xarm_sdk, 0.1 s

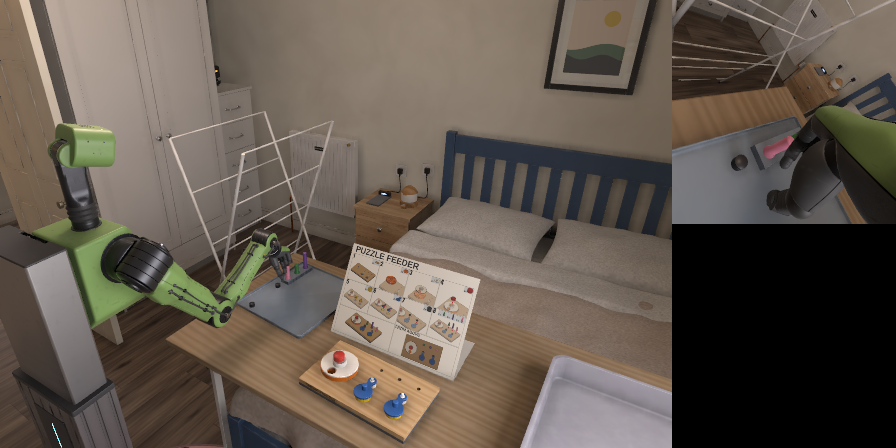R 643 -122 79, 8 -19 -98, 92 39 0, 16, tips 15 25 124, 15 68 126, 7 43 74, -10 40 66. Base. Camera -510 -1061 995, 77 47 -44, 51 -86 -2
arm.set_servo_cartesian([643.3, -121.7, 79.3, -179.9, 12.0, 112.9])
arm.set_gripper_position(144)
arm.move_thumb(14.8, 24.7, 124.2)
arm.move_index(14.9, 68.4, 125.7)
arm.move_middle(6.6, 43.3, 74.3)
arm.move_ring(-9.9, 40.4, 65.6)
base.move(0.0, 0.0, 0.0)

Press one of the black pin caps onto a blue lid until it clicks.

arm.set_servo_cartesian([643.0, -121.9, 79.5, -180.0, 12.0, 112.9])
arm.move_thumb(14.9, 24.6, 124.1)
arm.move_index(14.8, 68.3, 125.7)
arm.move_middle(6.6, 43.4, 74.4)
arm.move_ring(-9.9, 40.6, 65.5)
base.move(0.0, 0.0, 3.4)
